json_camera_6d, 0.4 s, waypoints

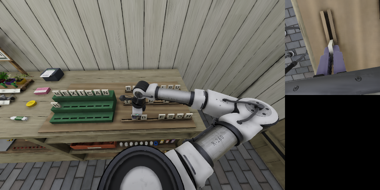R -49 127 599, -20 67 72, -4 -74 68, 6. Base. Camera 595, 0 -67 -74
{"arm": {"position": [-0.049, 0.127, 0.599], "rotation": [-0.979, -0.107, -0.175, -0.040, -0.736, 0.676], "gripper": 0.006}, "base": [0.000, 0.000, 0.000]}

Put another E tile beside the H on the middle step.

{"arm": {"position": [-0.093, 0.080, 0.556], "rotation": [-0.979, -0.106, -0.174, -0.040, -0.737, 0.675], "gripper": 0.000}, "base": [0.000, 0.000, 0.000]}
